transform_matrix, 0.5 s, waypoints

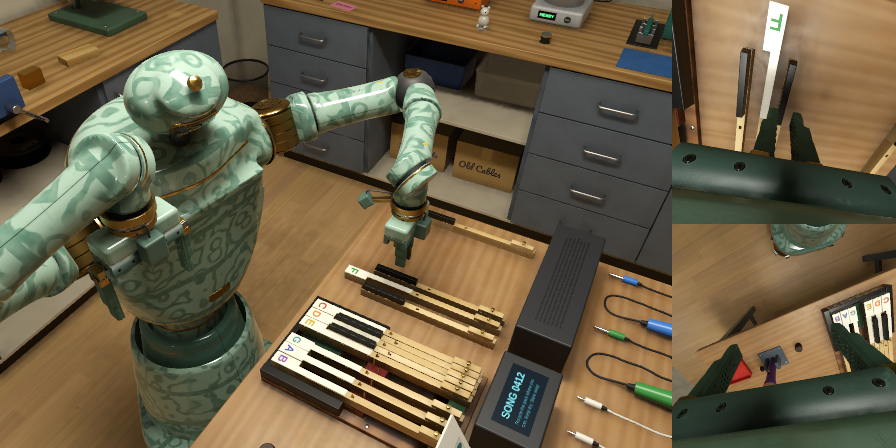R 345 -224 1106, 0 0 -100, 0 100 0, 110. L 470 247 882, 1 -1 -100, -18 98 -1, 16. Base. Camera 903 -477 1707, -49 57 -66, 77 64 -1
right matrix: -1.000 0.000 -0.001 0.345 0.000 1.000 0.000 -0.224 0.001 0.000 -1.000 1.106; gripper: 0.110
left matrix: -0.984 -0.180 0.005 0.470 -0.180 0.984 -0.006 0.247 -0.004 -0.007 -1.000 0.882; gripper: 0.016
base: 0.000 0.000 0.000

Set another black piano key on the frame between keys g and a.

left matrix: -0.984 -0.180 0.006 0.472 -0.180 0.984 -0.005 0.246 -0.005 -0.006 -1.000 0.837
